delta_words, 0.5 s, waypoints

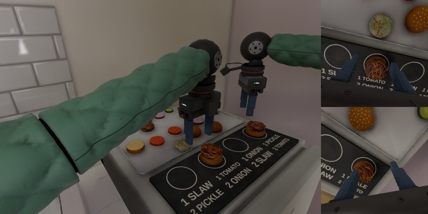R 296 247 564, 0 100 0, 16 0 99, 66. L 95 257 416, 0 100 0, 82 0 57, 65. Base. Camera 337, -2 37 93, 100 5 0

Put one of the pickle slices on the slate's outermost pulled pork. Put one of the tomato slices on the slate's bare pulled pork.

R left 61 down 18 away 148 ccw 19 L left 114 down 14 away 81
